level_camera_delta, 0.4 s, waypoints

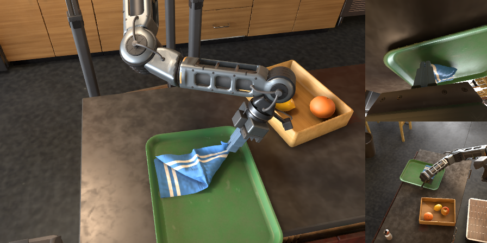R 141 705 580, -41 91 -10, 12 -5 -99, 2. Camera 750, 0 72 69, 100 0 0

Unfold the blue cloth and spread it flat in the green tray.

R510507502499500505499
